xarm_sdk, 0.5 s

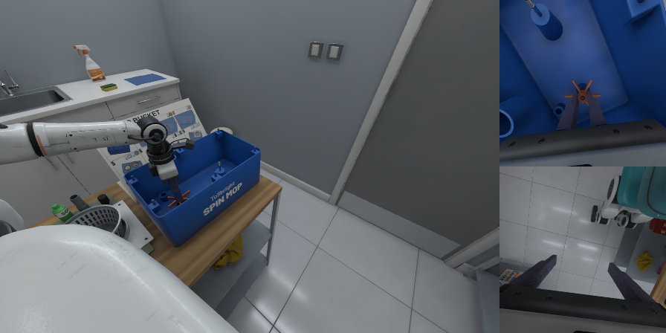R 301 -301 322, 0 0 -100, 0 100 0, 128. L 347 497 77, 1 -1 -100, -43 -90 0, 21. Base. Head 34 40. Camera 140 48 570, 63 43 -65, 56 -83 0
right.set_servo_cartesian([300.7, -300.5, 321.9, -179.9, 0.0, 180.0])
right.set_gripper_position(850)
left.set_servo_cartesian([347.1, 496.6, 77.2, 179.8, -0.5, -25.6])
left.set_gripper_position(143)
base.move(0.0, 0.0, 0.0)
head.move(34.3, 40.2)

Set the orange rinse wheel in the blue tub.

left.set_servo_cartesian([347.0, 496.4, 67.6, 179.8, -0.6, -25.6])
left.set_gripper_position(276)
base.move(-0.1, 0.0, 0.0)
